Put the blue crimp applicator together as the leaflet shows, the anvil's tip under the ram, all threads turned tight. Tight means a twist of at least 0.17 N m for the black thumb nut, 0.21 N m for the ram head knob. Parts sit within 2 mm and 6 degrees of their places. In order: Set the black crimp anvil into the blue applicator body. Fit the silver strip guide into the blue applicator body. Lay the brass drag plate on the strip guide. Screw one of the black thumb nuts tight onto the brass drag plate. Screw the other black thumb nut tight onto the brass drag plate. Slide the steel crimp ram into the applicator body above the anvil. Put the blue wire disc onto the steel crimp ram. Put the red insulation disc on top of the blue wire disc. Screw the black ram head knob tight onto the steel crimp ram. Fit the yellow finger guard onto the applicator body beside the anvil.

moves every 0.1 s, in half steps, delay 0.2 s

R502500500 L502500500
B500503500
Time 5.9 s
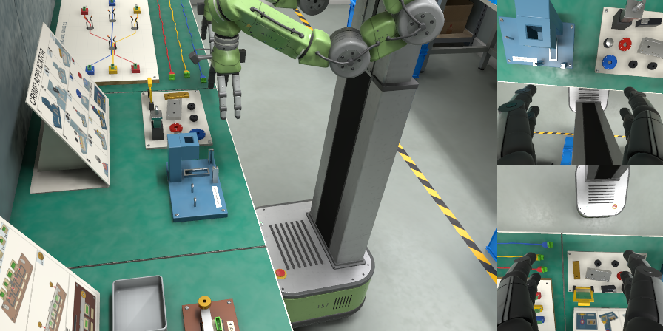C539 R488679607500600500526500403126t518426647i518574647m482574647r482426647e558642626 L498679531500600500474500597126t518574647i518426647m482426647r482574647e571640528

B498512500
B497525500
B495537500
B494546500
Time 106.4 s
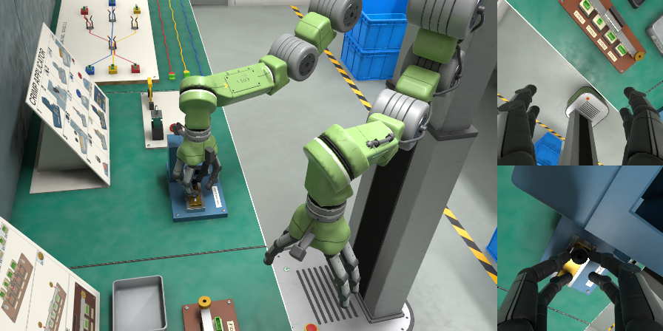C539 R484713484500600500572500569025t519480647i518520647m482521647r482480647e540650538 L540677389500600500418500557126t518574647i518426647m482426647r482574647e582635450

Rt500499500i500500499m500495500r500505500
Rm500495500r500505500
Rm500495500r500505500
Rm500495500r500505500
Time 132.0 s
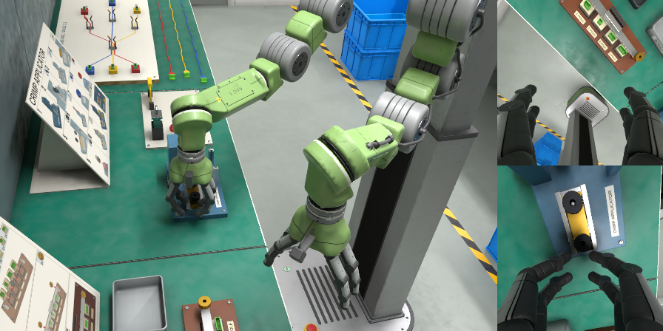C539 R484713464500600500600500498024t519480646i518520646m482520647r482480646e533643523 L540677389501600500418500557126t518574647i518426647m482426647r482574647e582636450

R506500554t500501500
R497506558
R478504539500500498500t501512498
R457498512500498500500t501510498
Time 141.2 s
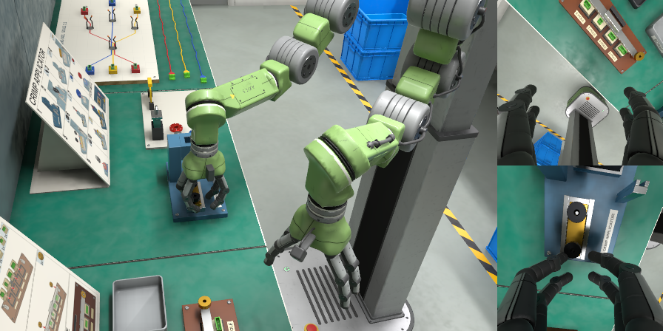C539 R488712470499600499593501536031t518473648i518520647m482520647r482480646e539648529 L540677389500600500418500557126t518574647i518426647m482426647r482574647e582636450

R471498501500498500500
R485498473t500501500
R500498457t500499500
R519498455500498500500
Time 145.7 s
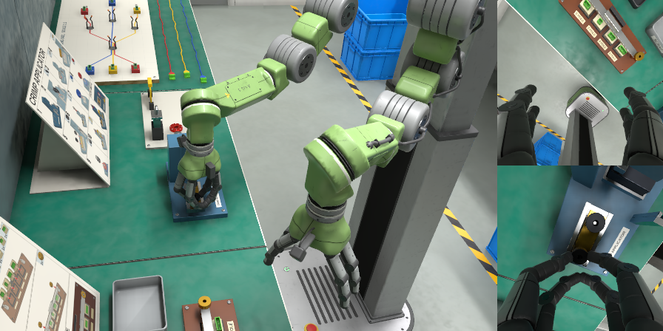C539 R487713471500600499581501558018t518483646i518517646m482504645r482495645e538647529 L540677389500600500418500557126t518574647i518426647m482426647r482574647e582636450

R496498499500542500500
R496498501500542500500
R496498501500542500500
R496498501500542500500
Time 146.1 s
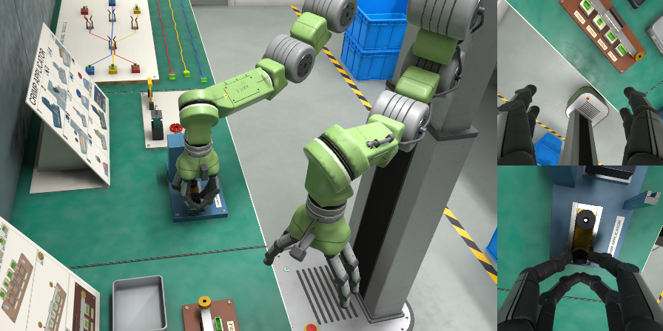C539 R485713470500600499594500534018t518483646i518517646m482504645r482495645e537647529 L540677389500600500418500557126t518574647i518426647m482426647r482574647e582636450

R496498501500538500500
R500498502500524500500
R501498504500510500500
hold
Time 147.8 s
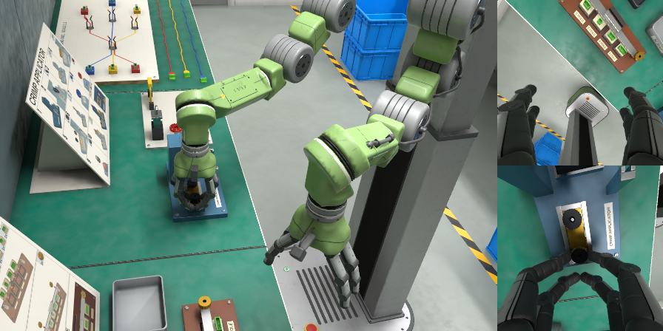C539 R484713470500600500600500505023t518480646i518519646m482507646r482492646e536646528 L540677389500600500418500557126t518574647i518426647m482426647r482574647e582636450

Rt501495500i500504500
Rt501500500i500501500
Rt500504500i500498500m500503500
hold
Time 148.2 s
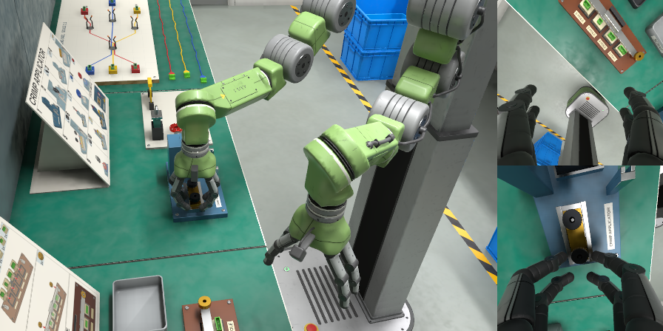C539 R484713470500600500600500505036t518473646i518525646m482520647r482480647e536646528 L540677389500600500418500557126t518574647i518426647m482426647r482574647e582636450

Rr500499500
hold
hold
R507498505500468500500
R511500506500434500500
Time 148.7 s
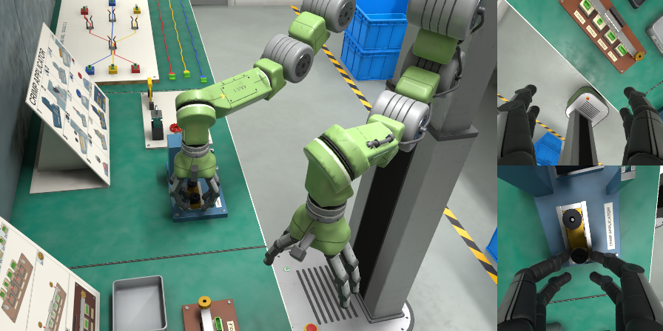C539 R484713470500600500600500505030t518477646i518523646m482523647r482477647e536646528 L540677389500600500418500557126t518574647i518426647m482426647r482574647e582636450

R515500509500420500500
R513500509500424500500
R509498506500450502500
hold
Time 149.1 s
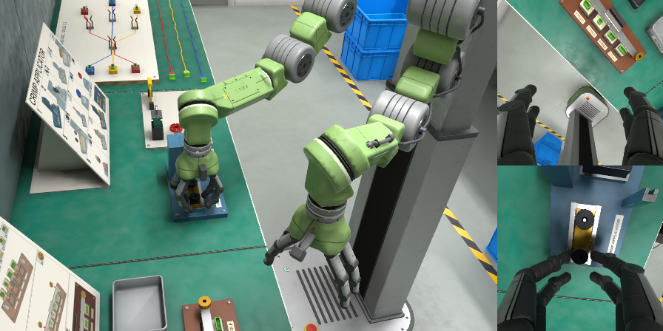C539 R486713471500600500591500541030t518477646i518523646m482523647r482477647e537646528 L540677389500600500418500557126t518574647i518426647m482426647r482574647e582636450

hold
hold
R499500504t500502500i500498500m500497500r500503500
Rt500504500i500496500m500495500r500505500
R499500504t500504500i500496500m500495500r500505500
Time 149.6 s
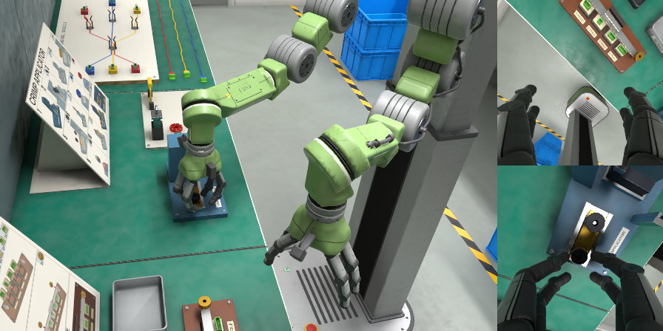C539 R487713471499600500580501560030t518477646i518523646m482523647r482477647e538647529 L540677389500600500418500557126t518574647i518426647m482426647r482574647e582636450

Rt500504500i500496500m500495500r500505500
Rt500504500i500496500m500495500r500505500
Rt500499500i500500501m500495500r500505500
Rt500499500m500495500r500506500
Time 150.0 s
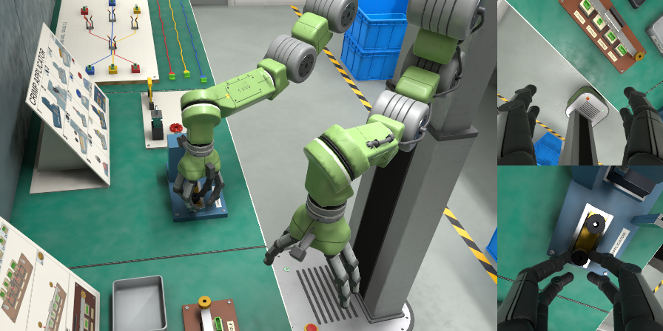C539 R486714471499600500580501560023t518481646i518520646m482518647r482482647e538647529 L540677389500600500418500557126t518574647i518426647m482426647r482574647e582636450

R502498502500502500500m500495500r500506500
R500498502500516500500i500500499m500495500r500506500
R498498500498532500500m500495500r500506500
R496498499498540500500m500495500r500506500
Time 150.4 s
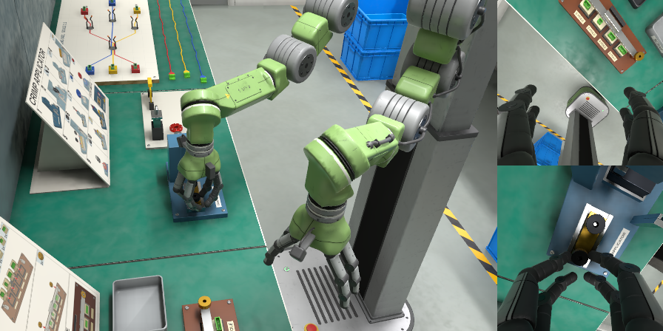C539 R486713471499600500580501559024t518480647i518520647m482512647r482488647e538647529 L540677389500600500418500557126t518574647i518426647m482426647r482574647e582636450

R494498499500542500500t500501499i500498499m500499499r500502499
R496498501500542500500t500512496i500483494m500485492r500515492
R496498501500540500500t500522491i500469486m500472483r500528482
R498498502500526500500t500528486i500462478m500464474r500536474
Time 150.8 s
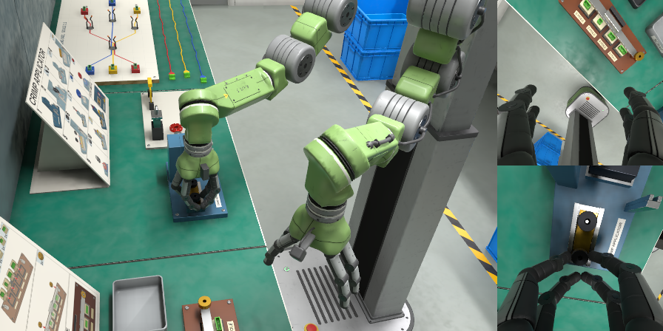C539 R485713471500600500593501537024t518480647i518520646m482508647r482494647e537647529 L540677389500600500418500557126t518574647i518426647m482426647r482574647e582636450

Ri500463479m500465476
hold
Ri500463479r500534475
R502498498500502500500
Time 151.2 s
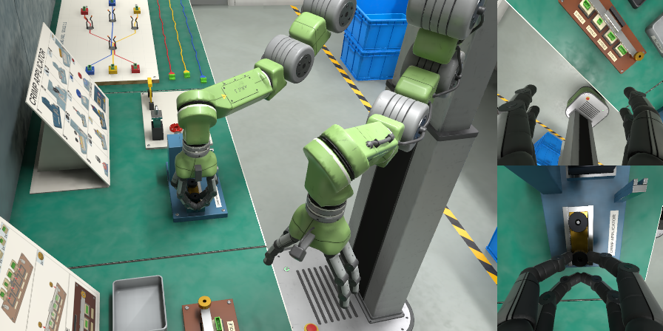C539 R484714471500600500598500518017t519484646i518517645m482505645r482496645e536647528 L540677389500600500418500557126t518574647i518426647m482426647r482574647e582636450

R500496498500516500500
R498496500498528500500
R498496500498524500500
hold
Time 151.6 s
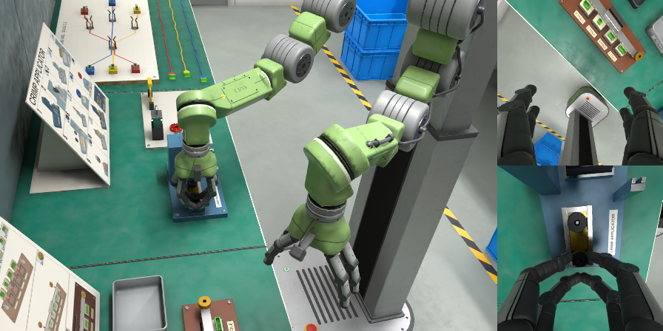C539 R484714471500600500599500513017t519484645i518516645m482505645r482496645e536646528 L540677389500600500418500557126t518574647i518426647m482426647r482574647e582636450

hold
R498496498500516500500
R496496497500532500500
R498496498500526502500
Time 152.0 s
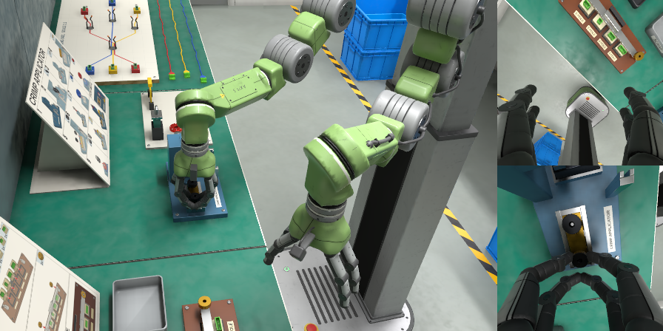C539 R484714471500600500600500503016t518484645i518516645m482505645r482496645e536647528 L540677389500600500418500557126t518574647i518426647m482426647r482574647e582636450

hold
R501496496
hold
R502498500500500500500
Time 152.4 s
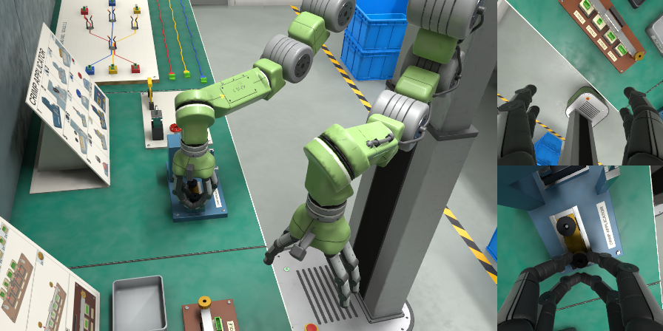C539 R483714471499600500599501488016t518484645i518516645m482505645r482496645e536647528 L540677389500600500418500557126t518574647i518426647m482426647r482574647e582636450

hold
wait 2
Rt500522490i500468484m500470481r500530480
Rt500509496i500486494m500486493r500514493
Rt499499500i500501500m500501500r500499500
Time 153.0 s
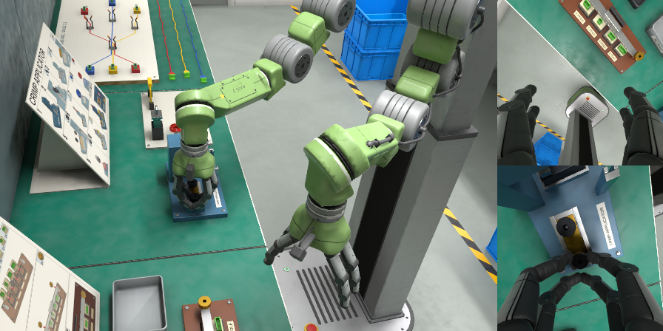C539 R483714472500600501599500488015t519484645i518515645m482505645r482496645e536647528 L540677389500600500418500557126t518574647i518426647m482426647r482574647e582636450

Rt499498500i500502500m500502500r500498500
Rt499498500i500502500m500503500r500497500
R500498498t500498500i500502500m500503500r500497500
Rt500496500i500504500m500505500r500495500
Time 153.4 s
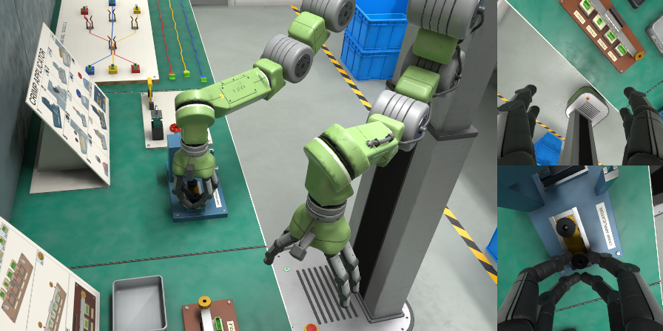C539 R483714471500600501599501487020t518482646i518518646m482508646r482493646e536647528 L540677389500600500418500557126t518574647i518426647m482426647r482574647e582636450

Rt500492500i500507500m500513500r500488500
Rt500493501m500513501r500486501
Rt500497501i500503501
Rt500502501i500499501
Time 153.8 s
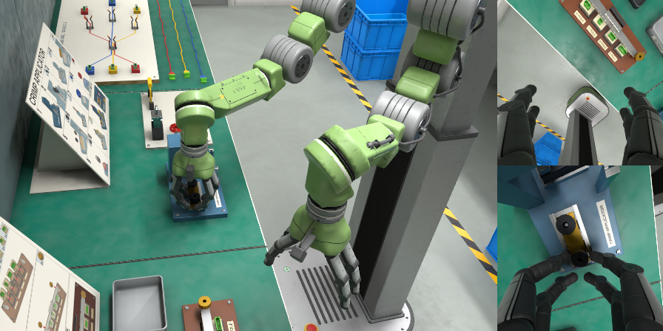C539 R483714471499600501599501488032t518476646i518523646m482516646r482486646e536646528 L540677389500600500418500557126t518574647i518426647m482426647r482574647e582636450

Rt500504500
Ri500498500
Rt500501500
hold
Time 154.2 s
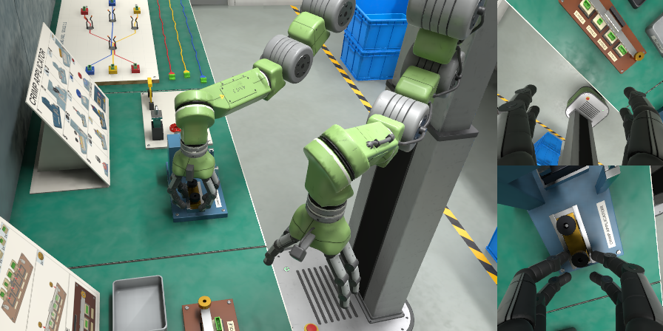C539 R483714471499600501599501488031t518477646i518524647m482523647r482478647e536646528 L540677389500600500418500557126t518574647i518426647m482426647r482574647e582636450

hold
hold
hold
R501498504498500500500
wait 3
R508496500500458500500
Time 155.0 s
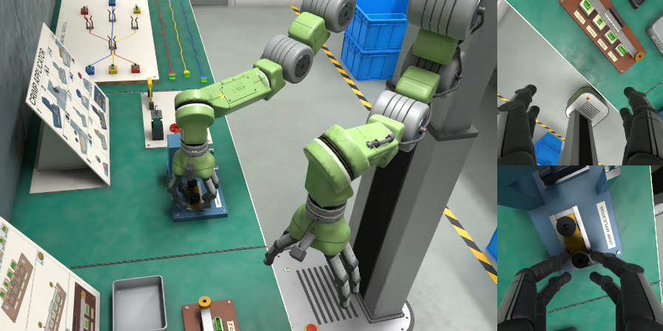C539 R483714471500600500599500488031t518477647i518523647m482523647r482478647e536647528 L540677389500600500418500557126t518574647i518426647m482426647r482574647e582636450

R515496497500416500500
R516498501500396500500
R515498505500400500500
R511498506500436500500
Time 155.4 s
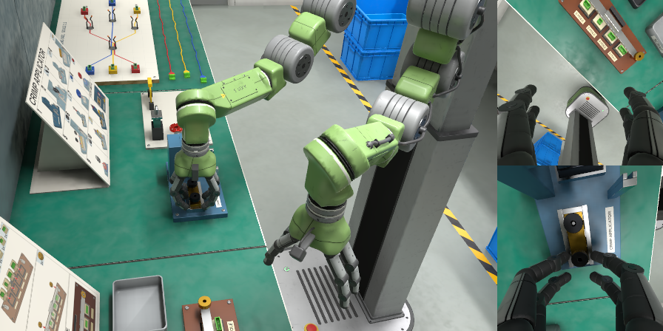C539 R485713471500600500599500516031t518477647i518523647m482523647r482477647e536647528 L540677389500600500418500557126t518574647i518426647m482426647r482574647e582636450

R505498505500474500500
hold
hold
Rt500503500i500497500m500497500r500503500
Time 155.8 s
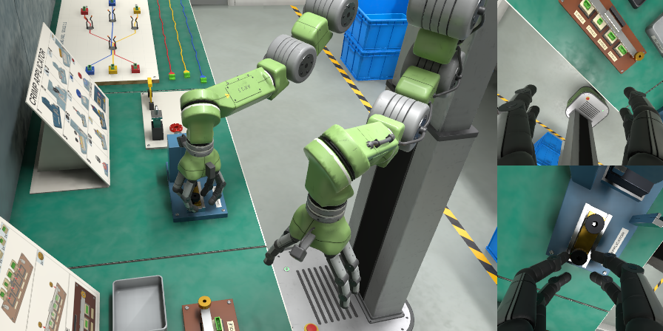C539 R487713471500600500580500560031t518477647i518523647m482523647r482477647e538647529 L540677389500600500418500557126t518574647i518426647m482426647r482574647e582636450

R502498500t500505500i500495500m500495500r500505500
Rt500505500i500495500r500505500
Rt500505500i500495500m500495500r500505500
Rt500500499i500495500m500495500r500505500
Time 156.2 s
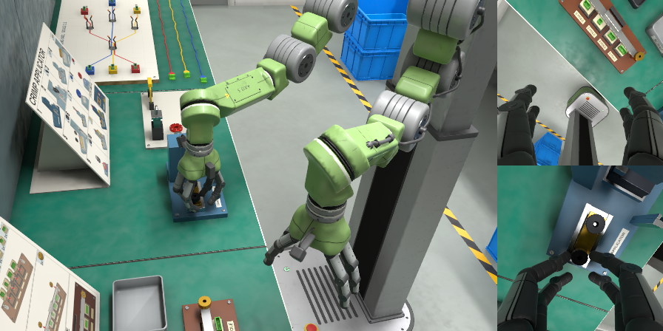C539 R486713471500600500580500560024t518480647i518520647m482520647r482480647e538647529 L540677389500600500418500557126t518574647i518426647m482426647r482574647e582636450

Ri500499500m500495500r500505500
Rm500495500r500506500
Ri500500499m500495500r500506500
Rt500499500m500495500r500506500
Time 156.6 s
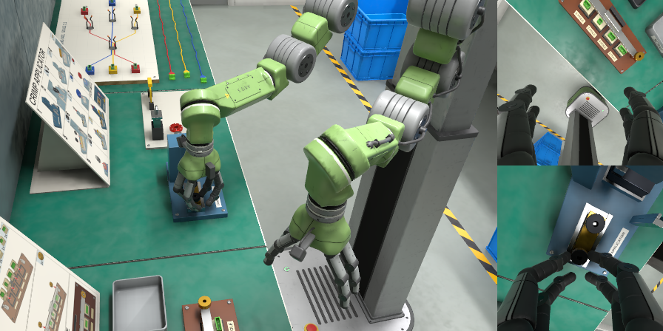C539 R487713471500600500580500560023t518480646i518519647m482514647r482486647e538647529 L540677389500600500418500557126t518574647i518426647m482426647r482574647e582636450

Rm500495500r500506500
Rm500495500r500506500
Rm500495500
Rt500505499i500491497m500492496r500508496
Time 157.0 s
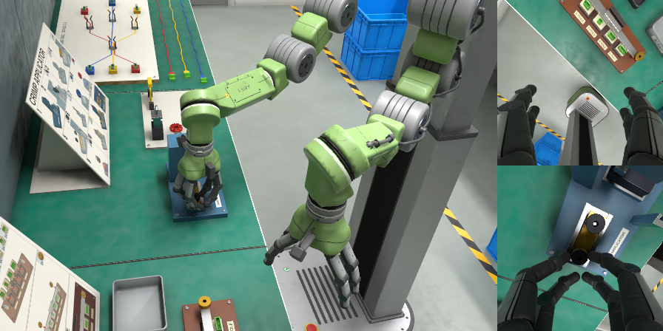C539 R486713471500600500580500560024t518479646i518519647m482509647r482493647e538647529 L540677389500600500418500557126t518574647i518426647m482426647r482574647e582636450

Rt500516494i500476490m500478487r500522486
Rt500525488i500464480m500467476r500534475
Rt500526487i500463478m500465475r500535474
Ri500463478r500535474
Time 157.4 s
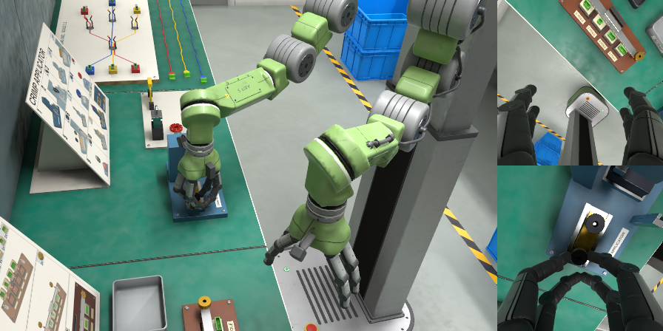C539 R487713471500600500580500560018t518482645i518516646m482506645r482496646e538647529 L540677389500600500418500557126t518574647i518426647m482426647r482574647e582636450

hold
R502498500
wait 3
R500498500500504500500
R498498500500518500500
R496498499498532502500
R496498497498540502500
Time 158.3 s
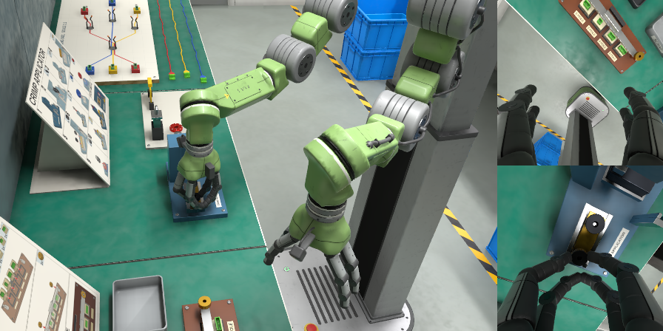C539 R486714471500600500581500558018t518483645i518517646m482505645r482496645e537647529 L540677389500600500418500557126t518574647i518426647m482426647r482574647e582636450

R496498497500542500500
R497498495500542500500
R496498497500540500500
R498498500500526500500
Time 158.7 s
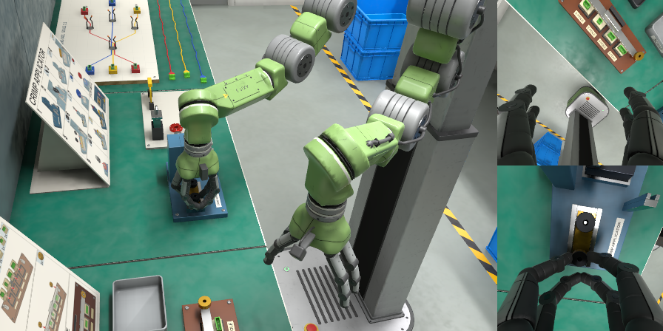C539 R485713471500600500594500534018t518483645i518516646m482505645r482496645e537647529 L540677389500600500418500557126t518574647i518426647m482426647r482574647e582636450

R500498502500512500500
hold
hold
R498498502500518500500
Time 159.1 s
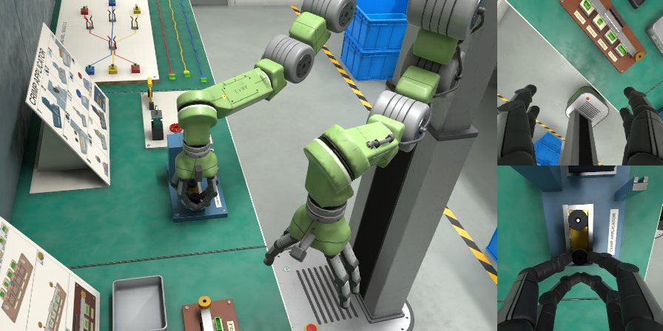C539 R485713470500600500598500519018t518483645i518516646m482505645r482496645e536646528 L540677389500600500418500557126t518574647i518426647m482426647r482574647e582636450

R496498501500532500500
R496498501500526500500
hold
R500498502500504502500
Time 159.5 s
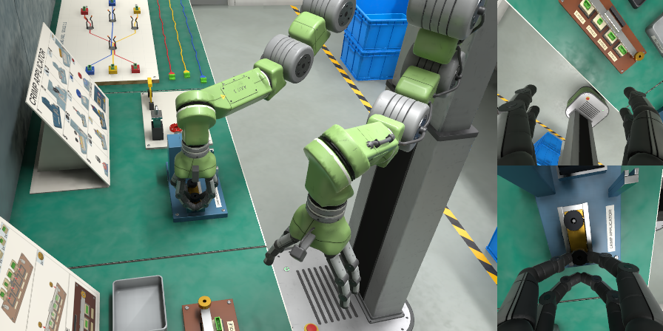C539 R484714470500600500600500506018t517483645i518517646m482505645r482496645e536646528 L540677389500600500418500557126t518574647i518426647m482426647r482574647e582636450

hold
hold
R498498502498518500500
R495498503498532500500
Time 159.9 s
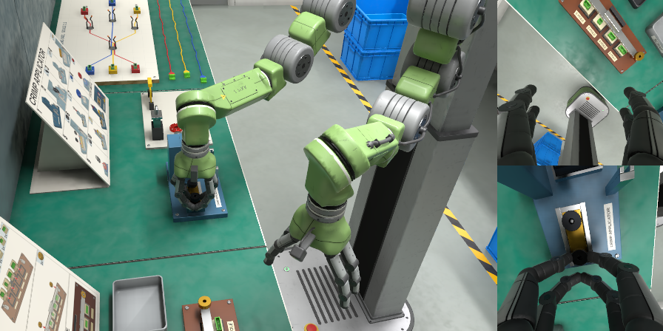C539 R484713470499600500600501503018t517483645i518517646m482505645r482496645e536646528 L540677389500600500418500557126t518574647i518426647m482426647r482574647e582636450

R495498503500526500500
hold
R500498502500504500500i499463479
Ri499463479
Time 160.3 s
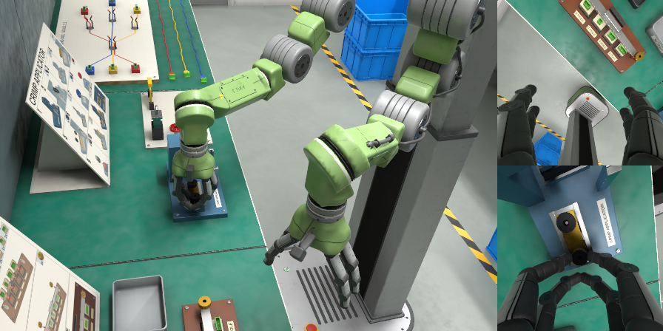C539 R483714470500600500599500488018t517483645i518517646m482505645r482496645e535646528 L540677389500600500418500557126t518574647i518426647m482426647r482574647e582636450

Ri499463478
R500498502500504502500i498462478
R497498504500518502500i498462478
R495498503500534500500i498462478
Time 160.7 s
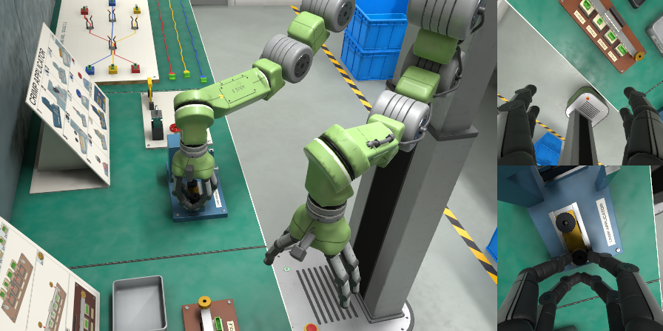C539 R483713470500600500599500487018t517483645i518517646m482505645r482496645e535646527 L540677389500600500418500557126t518574647i518426647m482426647r482574647e582636450

R493498505500544500500i498463478
R493498505500546500500i498463478
R495498505500544500500i498462478
R493496503500540502500t501524489i498463479
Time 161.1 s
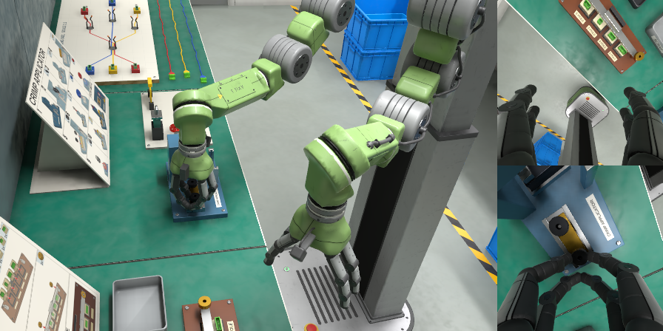C539 R482714471500600500594500465018t517483645i518517646m482505645r482496645e535646527 L540677389500600500418500557126t518574647i518426647m482426647r482574647e582636450

R494496499500526502500i498463478
R494498497500512502500i498463479
Rt500522489i498463478
Ri498464479
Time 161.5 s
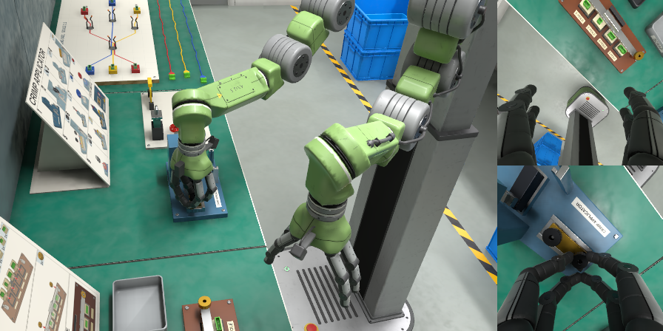C539 R482714472500600501583500444015t519485645i518515645m482505645r482496645e534646528 L541677389500600500418500557126t518574647i518426647m482426647r482574647e582636450

R500500500500500500500i498464479
Ri498464479
Ri498465479
Ri498467480
Rt499519491i498471484m500470480r500531479
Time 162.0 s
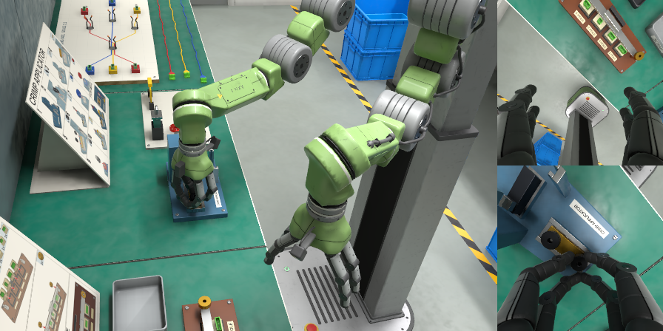C539 R483714473501600501582500443012t519485644i518513644m482505645r482496645e535647528 L540677389500600500418500557126t518574647i518426647m482426647r482574647e582636450

Rt500508497i499487495m500486493r500514493
Rt500499500i500500501m500501500r500499500
Rt500499500i500501500m500502500r500498500
Rt500499500i500501500m500503500r500497500
Rt500499500i500500499m500503500r500497500
Rt500496500i500502499m500505500r500495500
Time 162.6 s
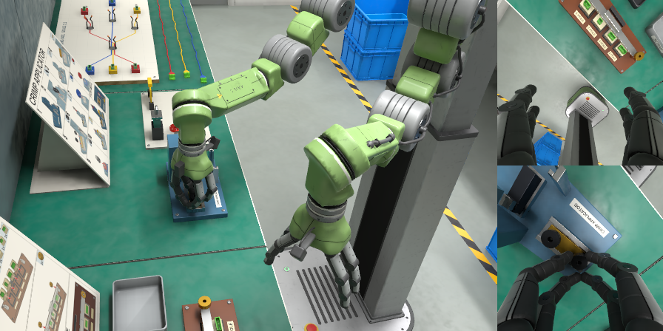C539 R482714472500600501582500443017t520483645i518516646m482508646r482494646e534647528 L540677389500600500418500557126t518574647i518426647m482426647r482574647e582636450

Rt499491500i500506499m500513500r500487500
Rt498489501i500507500m500513501r500485500
Rt499494501i500506501
Rt500500501i500502501
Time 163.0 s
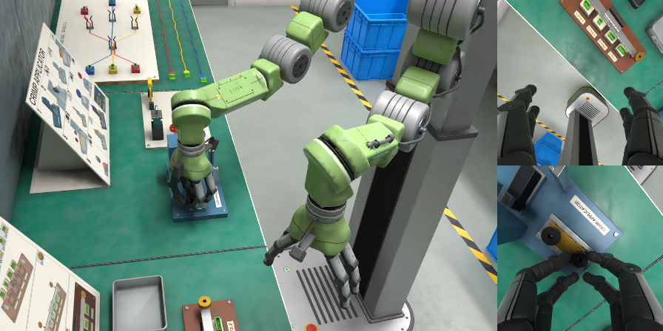C539 R482714472500600501582500443025t520478645i518519645m482513646r482488646e534647528 L540677389500600500418500557126t518574647i518426647m482426647r482574647e582636450

Rt500504500
Rt500504500
Rt500503500
hold
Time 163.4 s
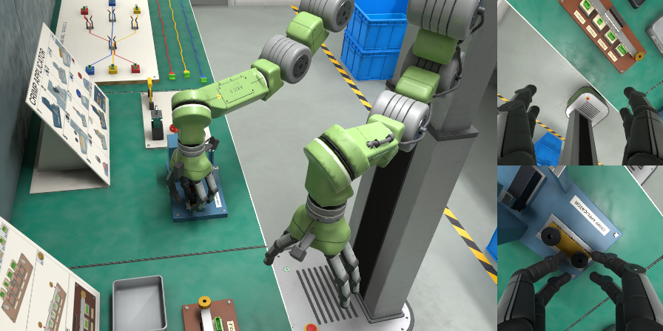C539 R482714472500600501582501443035t519474646i518524646m482523647r482477646e534647528 L540677389500600500418500557126t518574647i518426647m482426647r482574647e582636450

R502498502t500499500i500501500m500502500r500498500
R498482500
R496462499498498502500
R491440506
R488424520
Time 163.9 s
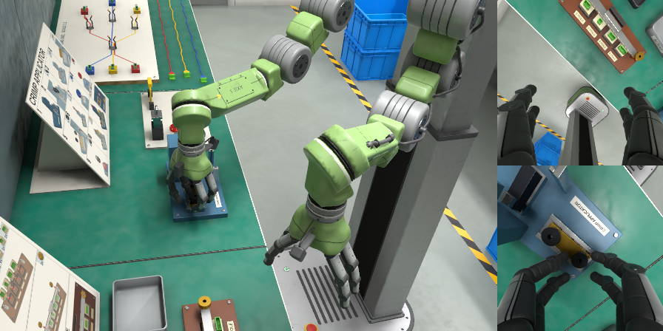C539 R482713472500600501582500443033t519475646i518525646m482524647r482475646e534646528 L540677389500600500418500557126t518574647i518426647m482426647r482574647e582636450

R477414544
R464414570
R456426593
R449442606
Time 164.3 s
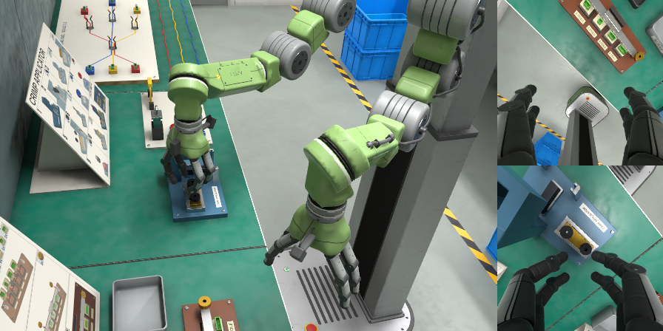C539 R479698475499600499583501444034t519475646i518525646m482525647r482475646e534645530 L540677389500600500418500557126t518574647i518426647m482426647r482574647e582636450

R447464616
R446478620502498498500
R446492622
R446498622
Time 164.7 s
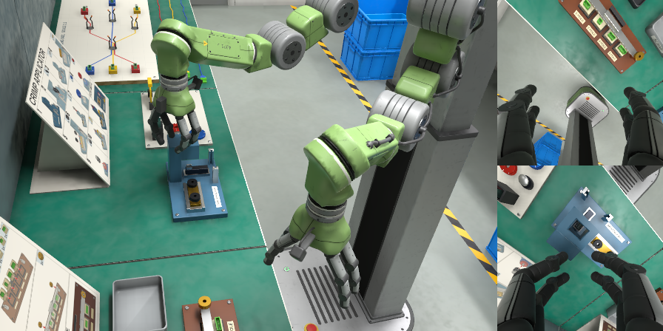C539 R469686496499600499583500444034t519475646i518525646m482525647r482475646e531643539 L540677389500600500418500557126t518574647i518426647m482426647r482574647e582636450

R450506623
R450510621
R454516609
R461516594
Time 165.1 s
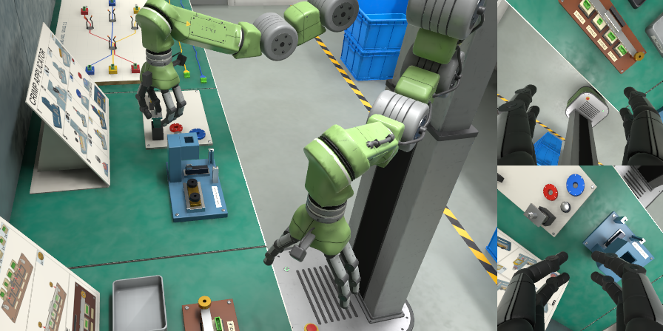C539 R458686521500600499583500445034t519475646i518525646m482525647r482475646e527642550 L540677389500600500418500557126t518574647i518426647m482426647r482574647e582636450

R472516570
R483516548
R491512525
R498504510
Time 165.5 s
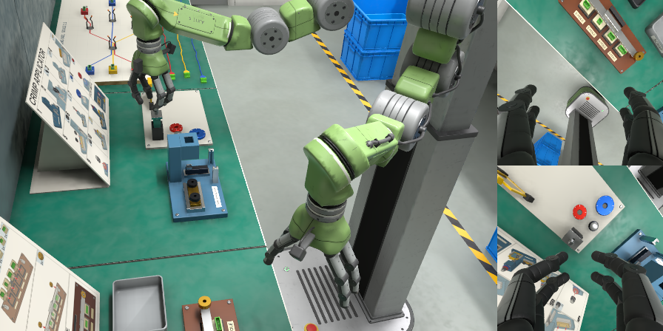C539 R450689541500600500583500445034t519475646i518525646m482525647r482475646e523642557 L540677389500600500418500557126t518574647i518426647m482426647r482574647e582636450

hold
hold
hold
R502498502
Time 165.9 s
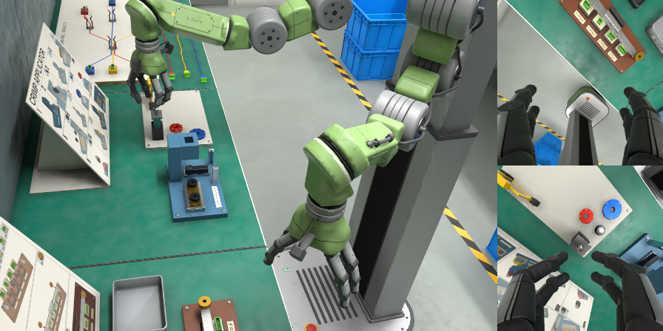C539 R448691544500600500583500445034t519475646i518525646m482525647r482475646e523643558 L540677389500600500418500557126t518574647i518426647m482426647r482574647e582636450

R502502502t500504500i500496500m500496500r500504500
R504512503500498500500
R504522503
R504534503t500504499i500494499m500493498r500506499
